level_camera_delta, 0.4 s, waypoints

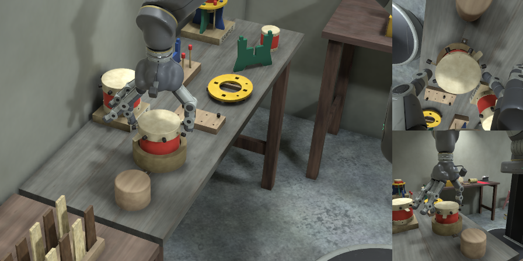R -59 909 1302, 0 100 0, -99 0 16, 118, tips 0 -72 176, 30 122 160, 0 70 178, -30 125 157. Camera 1021, 2 58 81, 100 -3 0

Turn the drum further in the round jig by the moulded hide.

R499501500500500500476t500512500i500503497m500487500r500499500
